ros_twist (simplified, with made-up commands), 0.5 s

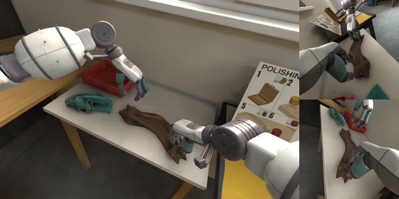R 658 -192 23, 2 1 -100, 61 79 2, 12, tips 21 39 153, 30 71 154, 6 73 154. L 752 67 99, 1 -3 -100, -11 99 -3, 42, tips 21 -27 153, 30 -89 155, 6 -90 154. Base. Camera 335 -158 514, 70 23 -68, 40 -91 11

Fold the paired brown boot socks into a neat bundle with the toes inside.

right_twist: {linear: {x: 0.007, y: 0.007, z: -0.001}, angular: {x: 0.00, y: 0.00, z: 0.00}}
right_gripper: {position: 0.000}
right_thumb: {thumb_x: -0.001, thumb_y: -0.002, thumb_z: 0.002}
right_index: {index_x: 0.000, index_y: -0.013, index_z: 0.001}
right_middle: {middle_x: 0.000, middle_y: -0.015, middle_z: 0.000}
left_twist: {linear: {x: 0.000, y: 0.000, z: 0.000}, angular: {x: 0.00, y: 0.00, z: 0.00}}
left_gripper: {position: 0.042}
left_thumb: {thumb_x: 0.000, thumb_y: 0.000, thumb_z: 0.000}
left_index: {index_x: 0.000, index_y: 0.000, index_z: 0.000}
left_middle: {middle_x: 0.000, middle_y: 0.000, middle_z: 0.000}
cmd_vel: {linear: {x: 0.000, y: 0.000}, angular: {z: 0.000}}
